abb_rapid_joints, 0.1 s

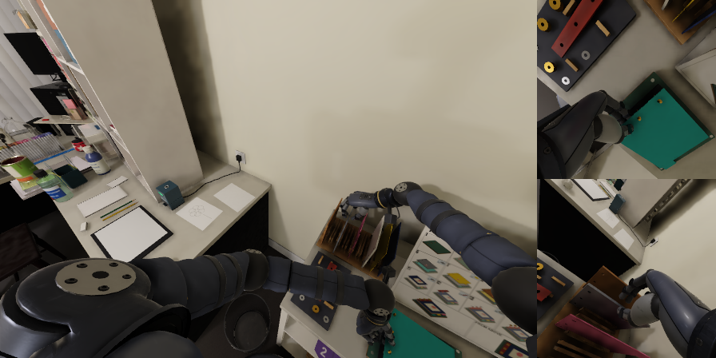R joints 76 10 -92 38 124 -54 -74, 675 -22 175, 8 6 -99, 11 99 6, 13, tips 15 33 125, 24 61 126, 6 61 125, -10 40 66, -22 39 60. L joints 40 -4 -77 75 45 -73 149, 381 -214 52, -17 -80 -58, -16 -56 81, 0, tips 14 -41 124, 23 -54 125, 5 -52 127, -10 -43 56, -22 -42 51. Torso joints 797. Base. Camera 124 41 739, 67 37 -64, 48 -88 0
T_ROB_R: MoveAbsJ [76.1,10.3,-92.4,37.8,123.7,-54.0,-73.8], vmax, fine, tool0;
T_ROB_R: g_MoveTo 13.0;
T_ROB_R: Set_thumb [15.4,32.7,124.7];
T_ROB_R: Set_index [23.5,60.8,125.9];
T_ROB_R: Set_middle [6.4,60.7,125.2];
T_ROB_R: Set_ring [-9.8,39.9,66.1];
T_ROB_R: Set_little [-21.5,38.7,59.6];
T_ROB_L: MoveAbsJ [39.7,-4.3,-77.4,74.9,44.8,-73.2,149.0], vmax, fine, tool0;
T_ROB_L: g_MoveTo 0.0;
T_ROB_L: Set_thumb [14.1,-41.2,123.9];
T_ROB_L: Set_index [23.1,-54.5,125.2];
T_ROB_L: Set_middle [4.6,-52.5,126.7];
T_ROB_L: Set_ring [-10.3,-43.0,55.9];
T_ROB_L: Set_little [-22.0,-41.6,51.1];
Set_torso [797.5];
Set_base [0.0,0.0,0.0];

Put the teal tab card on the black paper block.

T_ROB_R: MoveAbsJ [74.6,9.5,-91.7,35.9,124.1,-54.1,-76.0], vmax, fine, tool0;
T_ROB_R: g_MoveTo 11.2;
T_ROB_R: Set_thumb [15.3,35.3,124.7];
T_ROB_R: Set_index [23.6,57.7,125.9];
T_ROB_R: Set_middle [6.5,58.7,125.2];
T_ROB_R: Set_ring [-9.9,39.9,66.0];
T_ROB_R: Set_little [-21.3,38.7,59.6];
T_ROB_L: MoveAbsJ [41.5,-4.9,-79.1,73.3,47.8,-72.9,151.1], vmax, fine, tool0;
T_ROB_L: Set_thumb [14.2,-39.7,123.9];
T_ROB_L: Set_index [23.1,-57.1,125.3];
T_ROB_L: Set_middle [4.6,-54.6,126.8];
T_ROB_L: Set_ring [-10.7,-42.5,55.6];
T_ROB_L: Set_little [-21.4,-41.2,51.4];
